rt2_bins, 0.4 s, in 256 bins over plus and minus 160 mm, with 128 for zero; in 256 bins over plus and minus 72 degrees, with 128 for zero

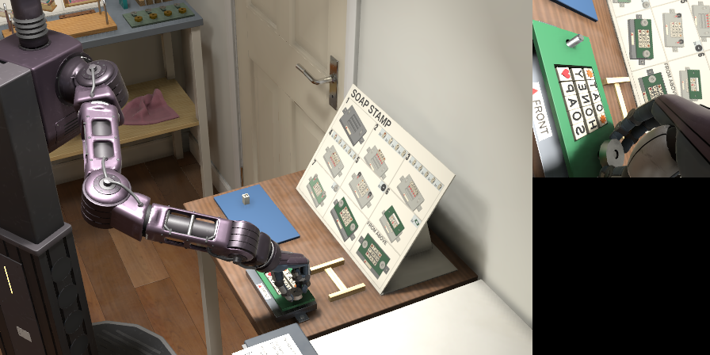R 35 -665 51, -4 -36 -93, 99 -13 1, 21, tips 12 21 104, 20 56 106, 5 55 105, -8 36 47, -18 35 43. Base. Camera -953 -1270 1140, 68 46 -57, 55 -84 -3

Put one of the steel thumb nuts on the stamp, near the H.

0 128 128 128 128 128 128 190 126 117 131 129 136 130 128 133 130 128 128 128 128 128 128 128 128 128
